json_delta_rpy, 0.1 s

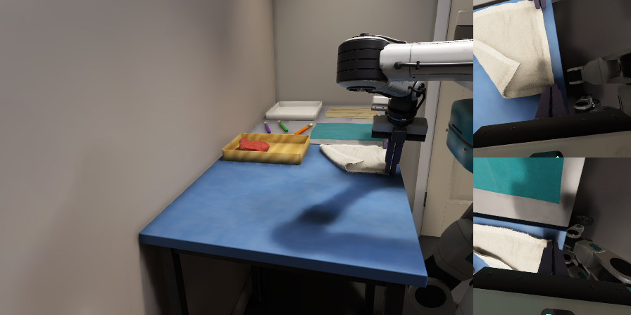R 250 -326 17, 7 26 -96, -100 4 -6, 3. L 260 -106 17, 5 -27 -96, -100 4 -6, 3. Base. Camera 379 882 416, 31 -89 -34, -95 -31 -7

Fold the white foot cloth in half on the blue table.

{"right": {"position": {"x": 4.0, "y": -0.1, "z": 9.0}, "grip": 0.00}, "left": {"position": {"x": 4.0, "y": -0.1, "z": 10.0}, "grip": 0.00}}
